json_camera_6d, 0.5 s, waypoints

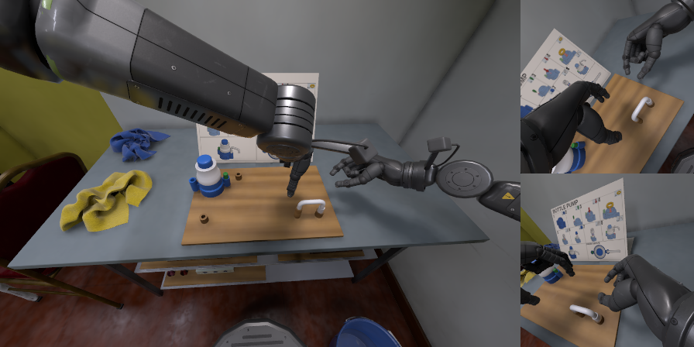R 203 11 478, -82 43 38, -5 -71 70, 13, tips 15 27 124, 15 67 126, 7 44 74, -10 40 66, -21 39 60. L 86 11 434, -1 71 71, -40 65 -65, 74, tips 16 -3 125, 24 -92 125, 6 -91 125, -10 -40 66, -21 -39 60. Base. Head -3 37. Camera 462, 0 -70 -71
{"right": {"position": [0.203, 0.011, 0.478], "rotation": [-0.567, -0.555, -0.608, -0.052, -0.713, 0.699], "gripper": 0.013, "thumb": [0.015, 0.027, 0.124], "index": [0.015, 0.067, 0.126], "middle": [0.007, 0.044, 0.074], "ring": [-0.010, 0.040, 0.066], "little": [-0.021, 0.039, 0.060]}, "left": {"position": [0.086, 0.011, 0.434], "rotation": [0.919, 0.287, -0.272, -0.395, 0.647, -0.652], "gripper": 0.074, "thumb": [0.016, -0.003, 0.125], "index": [0.024, -0.092, 0.125], "middle": [0.006, -0.091, 0.125], "ring": [-0.010, -0.040, 0.066], "little": [-0.021, -0.039, 0.060]}, "base": [0.000, 0.000, 0.000], "head": [-0.047, 0.652]}

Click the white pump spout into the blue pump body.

{"right": {"position": [0.204, 0.010, 0.478], "rotation": [-0.567, -0.555, -0.608, -0.052, -0.713, 0.699], "gripper": 0.012, "thumb": [0.015, 0.027, 0.124], "index": [0.015, 0.067, 0.125], "middle": [0.007, 0.044, 0.074], "ring": [-0.010, 0.040, 0.066], "little": [-0.021, 0.040, 0.059]}, "left": {"position": [0.142, 0.050, 0.446], "rotation": [0.999, -0.028, 0.035, 0.045, 0.711, -0.702], "gripper": 0.074, "thumb": [0.015, -0.003, 0.125], "index": [0.024, -0.092, 0.125], "middle": [0.006, -0.091, 0.125], "ring": [-0.010, -0.040, 0.066], "little": [-0.021, -0.039, 0.060]}, "base": [0.000, 0.000, 0.000], "head": [-0.049, 0.651]}
